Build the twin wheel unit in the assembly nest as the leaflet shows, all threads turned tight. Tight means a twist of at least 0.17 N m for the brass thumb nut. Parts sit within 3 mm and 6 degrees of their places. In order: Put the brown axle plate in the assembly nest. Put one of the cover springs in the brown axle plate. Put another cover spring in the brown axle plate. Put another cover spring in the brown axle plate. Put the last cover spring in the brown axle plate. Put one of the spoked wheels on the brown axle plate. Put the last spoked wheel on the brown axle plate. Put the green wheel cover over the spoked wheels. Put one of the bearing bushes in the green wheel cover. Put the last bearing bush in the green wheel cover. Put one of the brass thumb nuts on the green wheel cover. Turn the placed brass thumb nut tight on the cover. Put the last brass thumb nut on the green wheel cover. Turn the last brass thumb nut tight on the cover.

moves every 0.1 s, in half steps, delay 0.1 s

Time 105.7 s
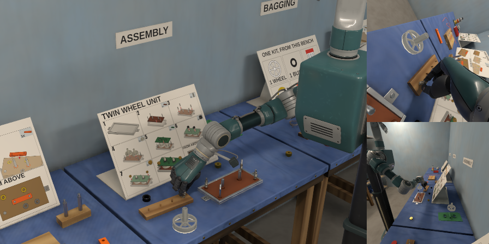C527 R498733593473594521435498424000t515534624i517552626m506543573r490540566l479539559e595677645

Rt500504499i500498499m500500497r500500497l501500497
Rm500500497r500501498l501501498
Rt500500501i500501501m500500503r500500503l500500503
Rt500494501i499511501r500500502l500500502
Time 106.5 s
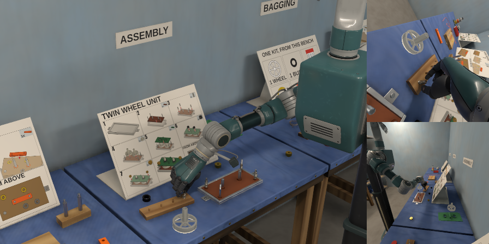C527 R499733593473594521435499424008t515530625i515564626m506543574r490540565l478539559e595677645

hold
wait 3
R500496496
R500490496
R500484498
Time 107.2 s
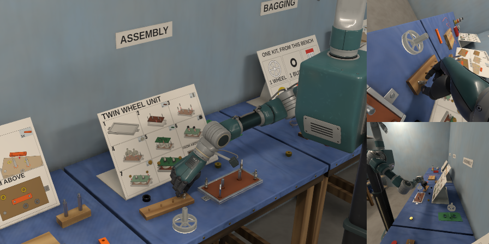C527 R499732593473594521435499424009t515529624i515564626m506543574r490540566l478539559e595677645

R500476498
R500468498
R500472498
R500484498
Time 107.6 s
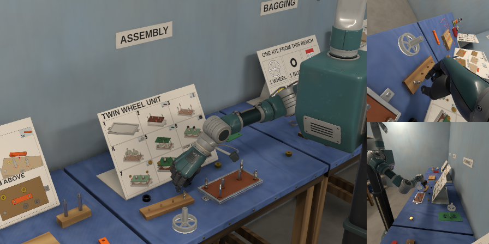C527 R499727593472594522435499424009t515529624i515564626m506543574r490540566l478539559e595675646

hold
hold
hold
R501516490
R503530484
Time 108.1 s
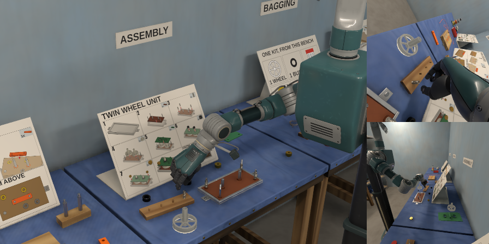C527 R499726593473594521435498424009t515529624i515564626m506543574r490540566l478539559e594674647

R503528488
R500520494
R500516498
R500512498t500503500i500497500
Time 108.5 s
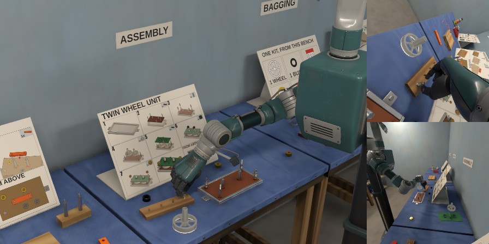C527 R499731591473594521435499424009t515529624i515564626m506543574r490540566l478539559e595677645

Rt500506500i500494500
hold
Rt500500499i501494500
Rt500498500i501494500
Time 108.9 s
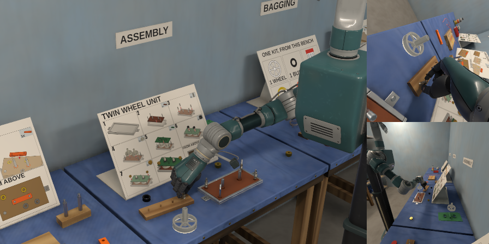C527 R499733591473594521435499424003t515533625i516560626m506543574r490540566l478539559e595678644

Ri501494500
Ri501494499
Rt501506499i501495498m500500499r500500499l501500499
Ri501495498m500500497r500500497l501500498
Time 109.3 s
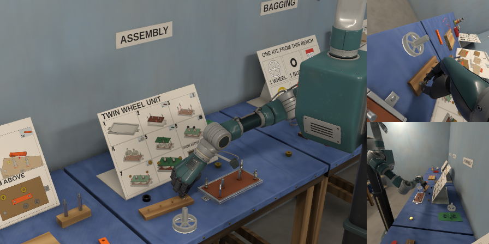C527 R499733591473594521435498424002t515531625i517553626m506543574r490540566l478539559e595678644

Ri500497499
Rm500500497r500500497l500500497
Rt500504499m500500497r500501498
Ri501496499r500501498
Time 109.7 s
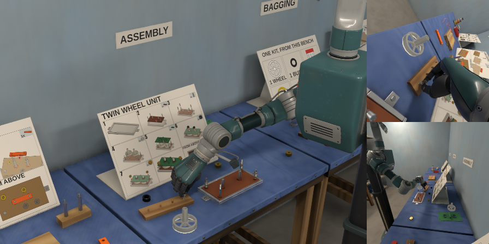C527 R499733591473594521435498424000t515533624i517552625m506543571r490540563l479540557e595677644

Rt500503499i500497499
Rt500501500i500499500m500500501r500499500
Rt501499500i500501500r500499501l500500501
Rt501498500i500502500
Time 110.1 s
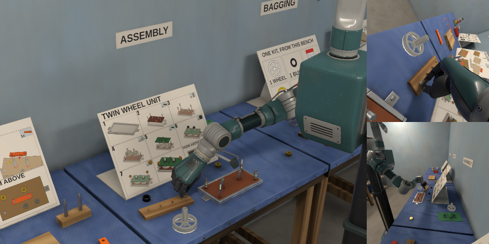C527 R499733591473594521435499424000t514533624i516553626m506543569r490540562l479539556e595677644

Rt501498500i500502500m500500501
Rt500497500i499503500
Rt500495500i499507500m500500501r500500501
Ri499510500m500500502r500500502l500500502
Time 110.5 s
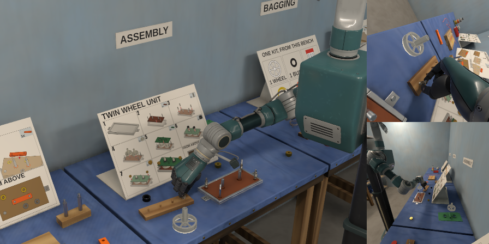C527 R499733591473594521435499424004t515530624i516555626m506543570r490540562l478539556e595677644

Rt500498500m500500502
Rt500501500m500500502r500500502
Rm500500502r500500502l501500501
R500498498l501500501
R500494498
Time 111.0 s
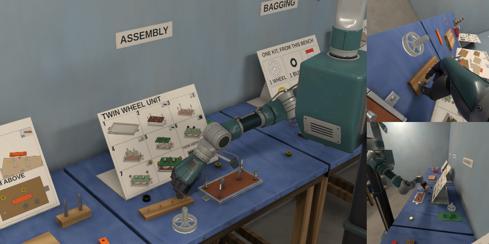C527 R499733591473594521435499424010t515528624i515564626m506543574r490540565l479539559e595677644

R500486498e495490508
R500480496e495488510
R500472496
R500468498
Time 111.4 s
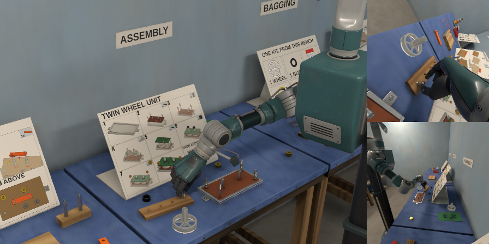C527 R499730591472594521435498424010t515529624i515564626m506543574r490540566l479539559e594676645

R500478498
hold
hold
R504514496
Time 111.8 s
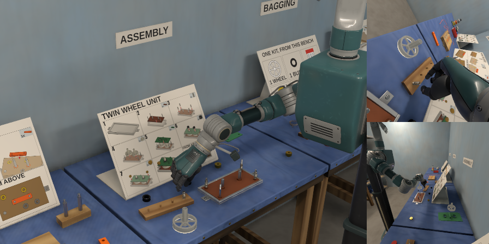C527 R499726591473594521435498424010t515529624i515564626m506543574r490540566l479539559e594675647

R508526497
R506528498
R502522498
R500516496
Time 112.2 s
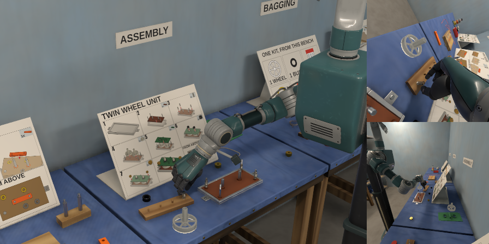C527 R500730591473594521435499424010t515529624i515564626m506543574r490540566l479539559e595676646

R500510496t500503500i500497500
R500504498t500505500i500494500
hold
Rt500505500i501494500
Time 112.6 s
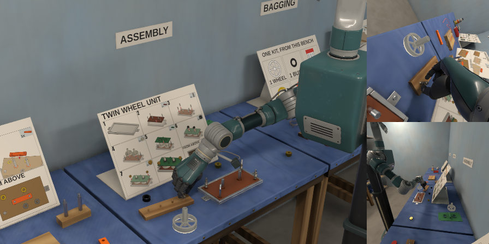C527 R500732591473594521435499424007t515531624i515562626m506543574r490540566l479539559e595677645

Rt500504500i501494500
Rt500504500i501494500
Rt500503499i500496498
Rt500504498i500495497m500500498r500501498l500500498
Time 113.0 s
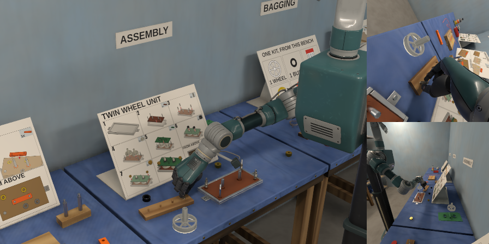C527 R500732591473594521435498424001t515534625i516557627m506543574r490540566l479539559e595677645

Ri501496498m500500497r500500497
Rm500500497l500500497
Rm500500497r500500497
hold
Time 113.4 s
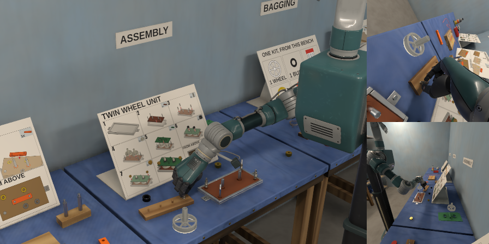C527 R500732591473594521435499424001t515534624i516557626m506544571r490540563l479539557e595677645

hold
R500498498
R500494498
R500488498t501504499m500500499r500501499l500501499
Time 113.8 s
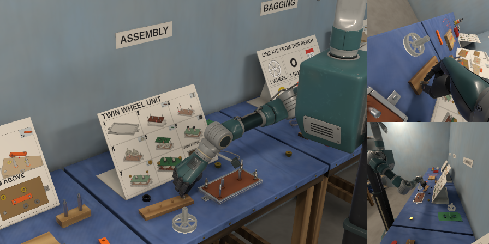C527 R500732591473594521435499424001t515535624i516557626m506544570r490540562l479539556e595677645

R500482498
R500474498
R502466496
R508458497500498500500
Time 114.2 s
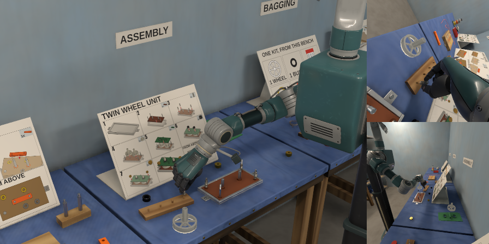C527 R500727591472594521435498424001t516534624i516556626m507544569r490541561l478540555e595675647

R518452499500494500500
R546450504500486500500
R576454506500476500500
R596466508498470500500
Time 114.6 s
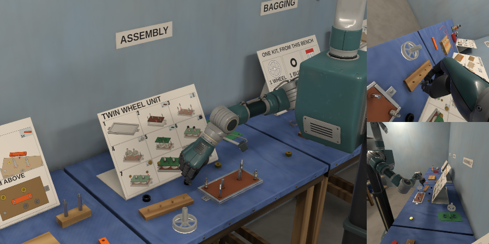C527 R507717592470594519441498419001t516534624i516556626m507544569r490541561l478540555e598672651

R598480508498468500500
R586500505498470500500
R566514503498474500500
R540524499500484498500
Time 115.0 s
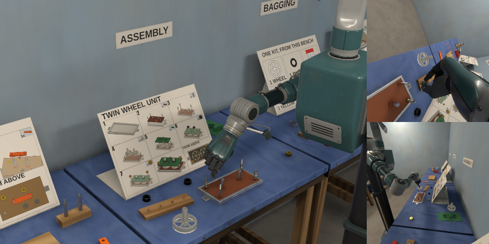C527 R526715594466593511461497408001t516534624i516556626m507544569r490541561l478540555e612664661

R518526497500492498500
R506520496
R502506498
hold
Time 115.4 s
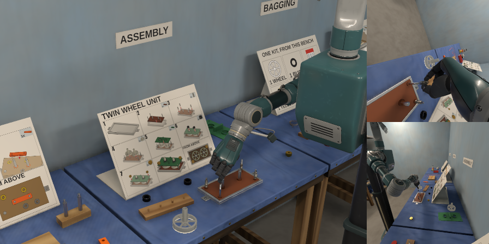C527 R530719594466594509466497406001t516534624i516556626m507544569r490541561l478540555e616664662

hold
R498500498
R496504498
R496506498
R498508498
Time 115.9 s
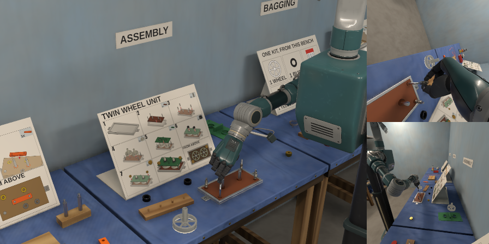C527 R529719594466594509466497406001t516534624i516556626m507544569r490541561l478540555e616664662

R500508498
R502510496
R500510496
R500510498
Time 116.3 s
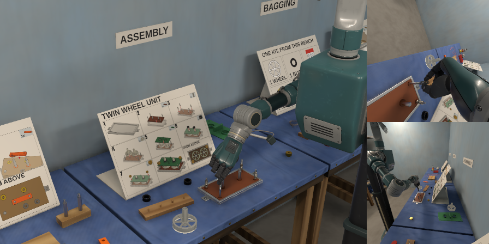C527 R529722594466594509466497406000t515535624i516556626m507544569r490541561l478540555e616665662

R500514498
R502522498
R500530496
R500534496
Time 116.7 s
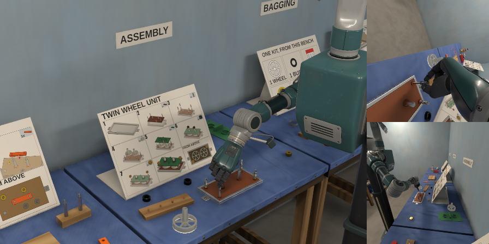C527 R529725595466594509466497406000t516534624i517556626m507544569r490541561l478540555e616666661

R500532496
R500524496
R500514496
hold
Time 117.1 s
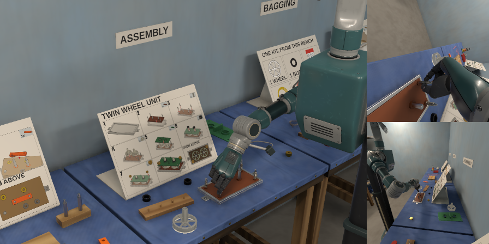C527 R529731594466594509466497406001t516534624i517556626m507544569r490541561l478540555e616668659

hold
hold
Rt500502500i500499500
R500498498t500501500i500501500
Rt500499500
